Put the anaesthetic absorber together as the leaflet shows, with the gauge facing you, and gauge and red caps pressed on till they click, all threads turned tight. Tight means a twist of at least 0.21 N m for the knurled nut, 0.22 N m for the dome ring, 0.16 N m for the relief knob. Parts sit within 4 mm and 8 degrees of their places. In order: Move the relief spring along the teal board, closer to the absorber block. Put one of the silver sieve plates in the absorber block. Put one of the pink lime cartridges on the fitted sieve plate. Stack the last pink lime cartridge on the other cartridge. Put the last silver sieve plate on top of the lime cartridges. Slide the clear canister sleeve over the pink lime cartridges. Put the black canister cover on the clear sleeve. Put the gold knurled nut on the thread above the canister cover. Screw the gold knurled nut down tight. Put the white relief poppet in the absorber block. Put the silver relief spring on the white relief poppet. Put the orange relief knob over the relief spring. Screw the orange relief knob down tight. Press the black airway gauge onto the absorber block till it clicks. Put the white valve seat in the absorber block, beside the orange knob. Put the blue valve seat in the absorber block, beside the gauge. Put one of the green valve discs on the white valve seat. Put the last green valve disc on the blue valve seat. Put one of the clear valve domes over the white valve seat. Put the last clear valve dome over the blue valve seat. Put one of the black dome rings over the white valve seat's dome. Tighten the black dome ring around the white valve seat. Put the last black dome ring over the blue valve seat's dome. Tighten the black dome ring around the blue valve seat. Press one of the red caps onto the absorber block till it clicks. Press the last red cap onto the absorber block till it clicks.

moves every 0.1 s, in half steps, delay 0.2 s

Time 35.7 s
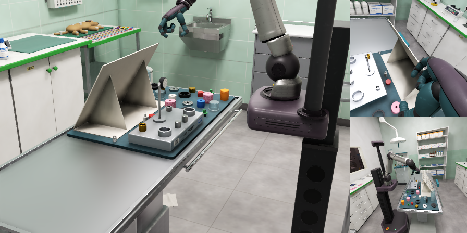C522 R500577658512593464405500468035t515512611i515581612m507544574r490540566l479539559e565510616

E514513
E542538
E574567
E596587
E599589
E579571
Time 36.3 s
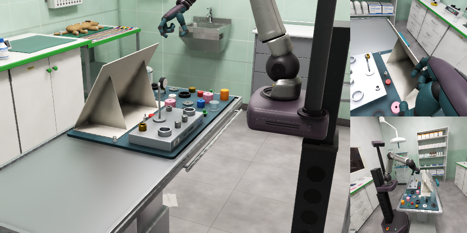C522 R500577658512593464405500468035t515512611i515581612m507544574r490540566l479539559e565510616

hold
hold
hold
hold
hold
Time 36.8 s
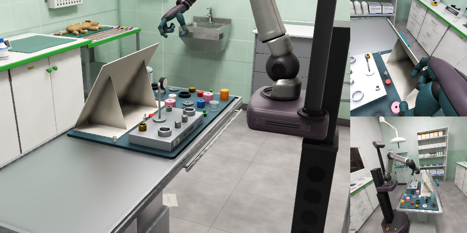C522 R500577658512593464405500468035t515512611i515581612m507544574r490540566l479539559e565510616

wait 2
R509528506500502500500
R516560513500504500500
R525594519500506500500
R527610523501508502500
R531620525
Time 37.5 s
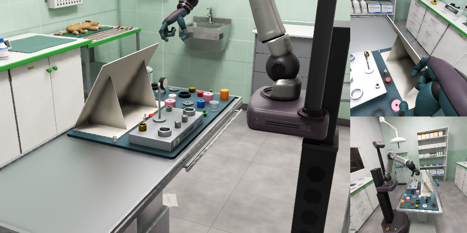C522 R502587660511592464404500471035t515512611i515581612m507544574r490540566l479539559e564511618

R531624525500506500500
R531626525500506500500e459532544
R531626525500506500500e457538548
R532626527501506502500e457542550
R532626527503506501500
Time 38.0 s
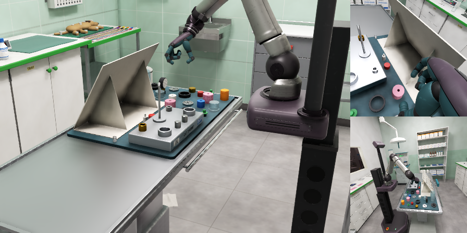C522 R508614665510592463403500475035t515512611i515581612m507544574r490540566l479539559e557517626

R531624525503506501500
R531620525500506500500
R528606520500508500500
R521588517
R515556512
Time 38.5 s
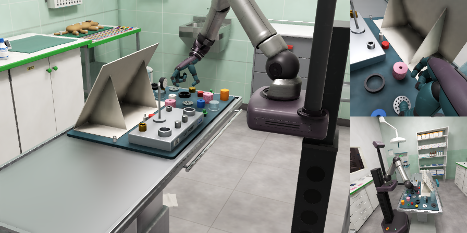C522 R514639671508592463402500480035t515512611i515581612m507544574r490540566l479539559e549527639

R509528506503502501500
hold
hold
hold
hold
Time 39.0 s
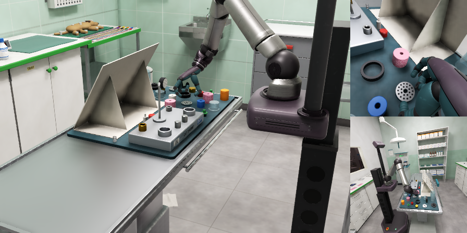C522 R515644672507593463402500481035t515512611i515581612m507544574r490540566l479539559e548531643

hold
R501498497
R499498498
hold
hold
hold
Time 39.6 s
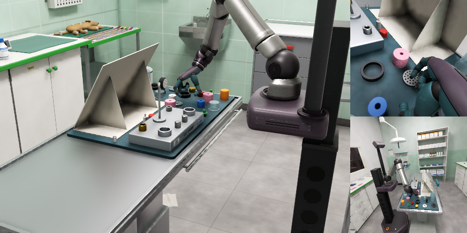C522 R515644672507593464402500481035t515512611i515581612m507544574r490540566l479539559e548531643

R503484529500506500500e498506504
R502470561500512500500
R499460597500516500500
R496458618498518501500
R492462630498518501500
R486466634500518500500e503550558
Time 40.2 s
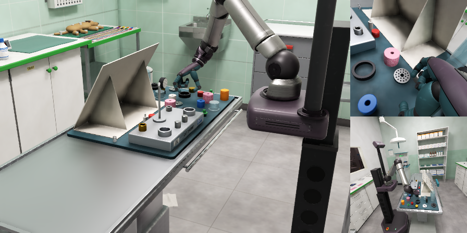C522 R514639683505593463401500487035t515512611i515581612m507544574r490540566l479539559e549533647

R478474634500514500500e499562560
R466484630500512500500
R450504617500506500500
R438526594501500502500
R442550557501494502500
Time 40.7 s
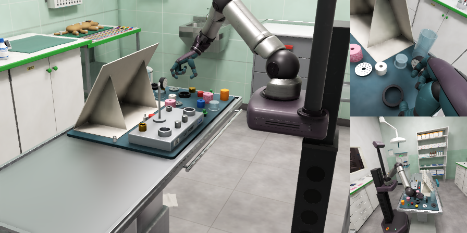C522 R508634713501592462400500498035t515512611i515581612m507544574r490540566l479539559e549547660

R456562524501492502500
R476550504
hold
hold
hold
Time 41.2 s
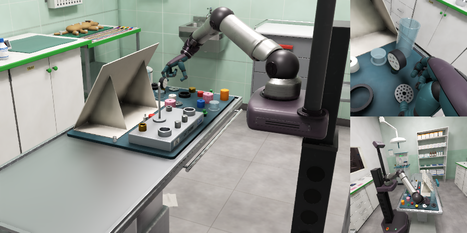C522 R500643721502592462400500494035t515512611i515581612m507544574r490540566l479539559e548562668

hold
hold
R499520496
R499540496502498499500
R501550494
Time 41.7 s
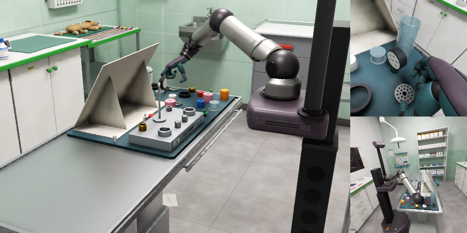C522 R499645721502593462400500494035t515512611i515581612m507544574r490540566l479539559e548562668

R499544496e491530504
R501528497
R501514497
hold
hold
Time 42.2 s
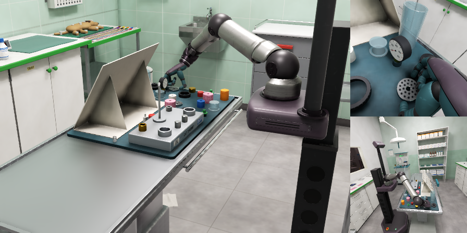C522 R499653720503593463400500494035t516512611i515581612m507544574r490540566l479539559e547567669

R501500497
Rt499500500
R501498497
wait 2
Rt501505496i501495496
hold
Ri501496497
Rt500504499i500497499
Rt500505500i500495500
